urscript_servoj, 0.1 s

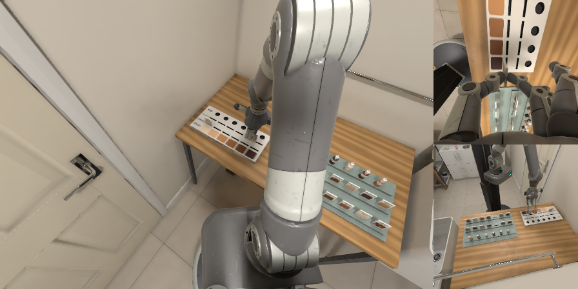R joints -2 26 -8 122 -8 32 25, 528 -65 171, 8 -7 -99, 77 -63 11, 0, tips 0 -12 175, 30 95 176, 0 10 177, -30 94 176. Torso joints 797. Base. Camera 10 150 893, 55 -5 -84, -9 -100 0
servoj([-0.0295, 0.4459, -0.1465, 2.1271, -0.1462, 0.5610, 0.4443])
rq_move(255)
set_thumb([0.000, -0.012, 0.175])
set_index([0.030, 0.095, 0.176])
set_middle([0.000, 0.010, 0.177])
set_ring([-0.030, 0.094, 0.176])
set_torso([0.797])
set_base([0.000, 0.000, 0.0000])

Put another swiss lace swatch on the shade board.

servoj([-0.1190, 0.5243, -0.1426, 2.0069, -0.1530, 0.6109, 0.5217])
set_thumb([0.000, 0.001, 0.169])
set_middle([0.000, -0.010, 0.167])
set_base([0.000, 0.000, -0.0001])
